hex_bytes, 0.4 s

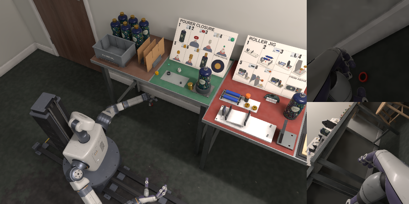R -74 1420 520, 37 -13 92, 93 5 -37, 96, tips 15 -12 123, 21 106 124, 4 106 125, -13 107 122, -28 104 102. L -132 1894 1523, 0 100 0, -35 0 -94, 30, tips 16 -16 107, 16 -78 108, 6 -43 74, -10 -40 66, -21 -39 60. Base. Camera 2012, -5 78 63, 100 6 0

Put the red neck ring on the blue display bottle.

8008008008008008000008008008008008008008008008008008008008008008007256CAA36800800800B03800800800800800800800800800800800800800800800800800800
